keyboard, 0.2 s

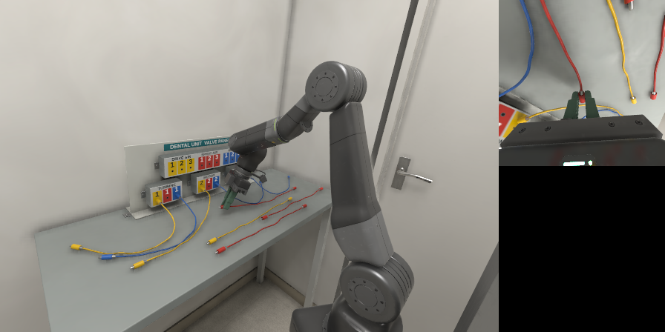R -55 402 745, -39 91 -16, 38 0 -92, 11. Base. Camera 1298, 2 31 95, 100 -8 0

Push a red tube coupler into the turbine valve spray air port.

> a20 r6 s3 e8 x11
